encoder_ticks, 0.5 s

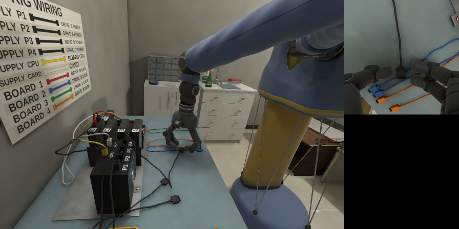R joints 100 31 108 118 67 -6 -113, 239 -798 826, 5 -3 -100, -56 -83 0, 35, tips 0 -29 158, 15 28 160, -15 28 160. Torso joints 688. Base. Camera 787 -902 1231, -91 9 -41, 7 100 7
3191,2398,3272,3390,2809,1979,763,35,0,-29,158,15,28,160,-15,28,160,688,0,0,2048

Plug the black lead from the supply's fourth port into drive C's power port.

3167,2401,3294,3379,2812,1966,666,35,0,-29,158,15,28,161,-15,29,160,688,0,0,2048
